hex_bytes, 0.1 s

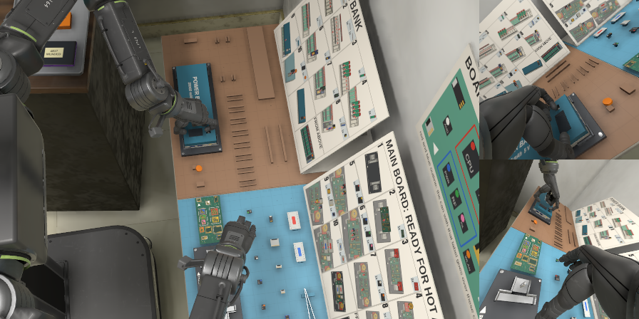R -5 1208 327, 0 100 1, 28 -1 96, 81, tips 13 -10 103, 18 89 104, 3 90 105, -10 90 102, -24 88 86. L -91 1250 618, -2 100 -7, -99 -3 -16, 27, tips 12 -13 91, 13 -67 92, 5 -37 56, -8 -35 49, -18 -34 44. Base. Camera 2140, 1 92 40, 100 -1 0

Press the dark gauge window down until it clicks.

80080080080080080000080080080080080080080080080080080080080080080080480180280C7F9801B198008008008008008008008008008007F280E800800800800800800
